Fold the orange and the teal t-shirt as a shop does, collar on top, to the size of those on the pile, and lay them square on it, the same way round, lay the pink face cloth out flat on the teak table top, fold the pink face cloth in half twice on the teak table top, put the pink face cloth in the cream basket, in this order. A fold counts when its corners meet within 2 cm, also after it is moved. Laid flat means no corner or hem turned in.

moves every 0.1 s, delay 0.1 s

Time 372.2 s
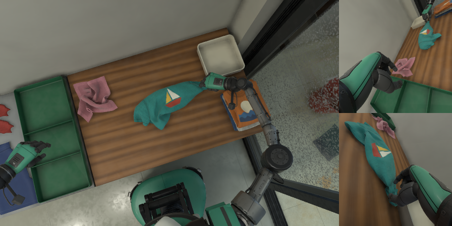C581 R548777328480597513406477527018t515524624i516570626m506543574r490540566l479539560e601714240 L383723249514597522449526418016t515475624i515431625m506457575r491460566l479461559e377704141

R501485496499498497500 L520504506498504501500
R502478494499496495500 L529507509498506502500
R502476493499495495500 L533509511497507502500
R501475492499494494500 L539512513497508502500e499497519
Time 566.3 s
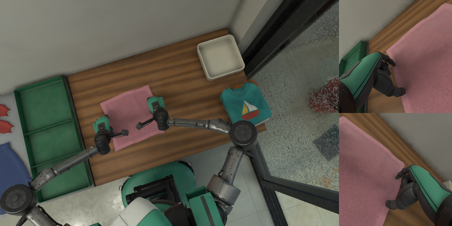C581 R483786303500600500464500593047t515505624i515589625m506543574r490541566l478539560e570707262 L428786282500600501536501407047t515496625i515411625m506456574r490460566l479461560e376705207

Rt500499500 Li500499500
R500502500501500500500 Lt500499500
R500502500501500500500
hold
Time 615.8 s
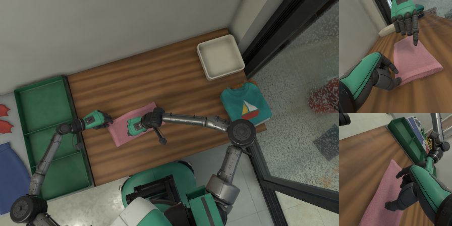C581 R465776275493599515409500459053t515501624i515593626m506543574r490541566l479539559e567704263 L427785283536593498421529446004t515467624i516440625m506456575r490460566l479461560e371729194

L500494500t500519500i499486500
L500494500t500525499i500483500e498494500
L500493500t500528497i500482500
L500493500t500529496i500482500
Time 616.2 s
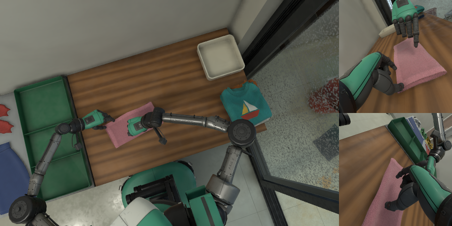C581 R465776275493599515409500459053t515501624i515593626m506543574r490541566l479539559e567704263 L427783283536593498421529446033t515488624i515423626m506456574r490460566l479461560e370727194

L501492500500500501500t500524496i500486500
L502492501501501503500t500504500
L506492503501502505500t500491503
L511492505501503507500t499488503
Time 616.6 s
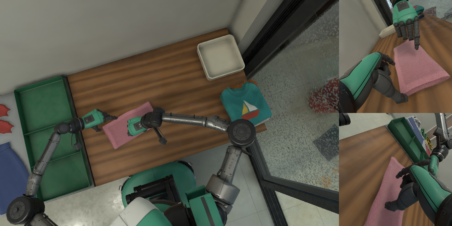C581 R465776275493599515409500459053t515501624i515593626m506543574r490541566l479539559e567704263 L428780283533594499420528447064t515510622i515407626m506456574r490460566l479461560e370725194

L516492508501504509500t500492502
L520492510502505509500
L521494511502504509500
L521495511502504509500
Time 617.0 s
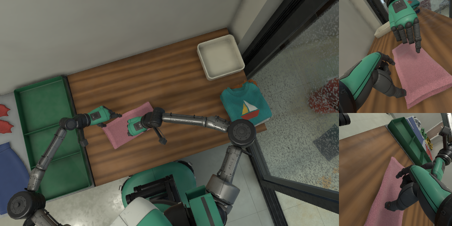C581 R465776275493599515409500459053t515501624i515593626m506543574r490541566l479539559e567704263 L434777286522598499414519452054t515500625i515406626m506456574r490460566l479461560e372722200

L520498510501503508500e511489519
L519499508501503506500
L517500507501502505500
L516499507501501505500
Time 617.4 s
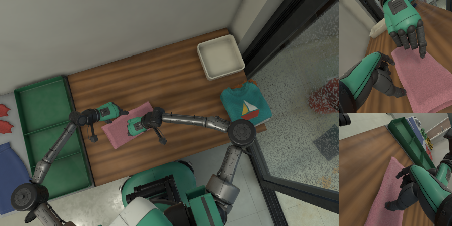C581 R465776275493599515409500459053t515501624i515593626m506543574r490541566l479539559e567704263 L441776290512599500411511456053t515500625i515406626m506456574r490460566l479461560e377718207

L515500507500501505500
L514500506500501504500
L514500505500501503500
L512500504501501503500
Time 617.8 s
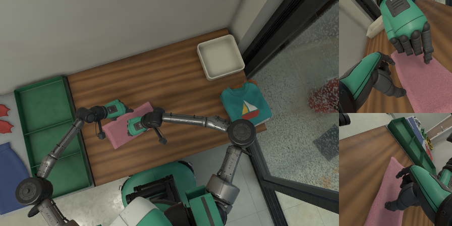C581 R465776275493599515409500459053t515501624i515593626m506543574r490541566l479539559e567704263 L447777293506600500410505458053t515500625i515406626m506456574r490460566l479461560e381717212

L510500504501501503500
L509501503501501503500
hold
hold
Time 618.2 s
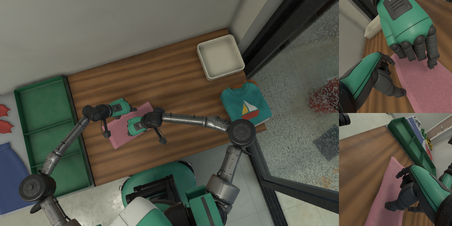C581 R465776275493599515409500459053t515501624i515593626m506543574r490541566l479539559e567704263 L451777295501600501409502459053t515500625i515406626m506456574r490460566l479461560e384716216

L500499500
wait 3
R499501499501499500500 L498501499500499500500
R496503498501498500500 L497503498500498500500
R494505496500497499500 L495505497500497500500
